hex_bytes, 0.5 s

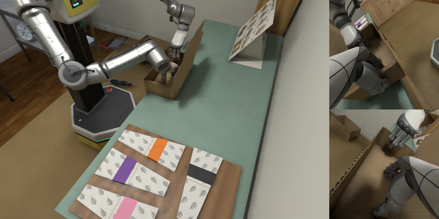R 22 708 800, 3 100 -1, 49 -1 87, 94, tips 10 -2 134, 24 112 135, 7 104 134, -11 105 131. L 63 680 981, 2 100 5, 40 -5 92, 3, tips 17 -40 132, 23 -59 133, 6 -60 133, -12 -60 130. Base. Camera 1525, 0 76 65, 100 0 0

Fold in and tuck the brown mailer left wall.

80678A5657E4883B086138127D87FE8037638107FB7E280B8017988007FF7FA800800800800FF78338068058028177F78048197E8800800800800800800
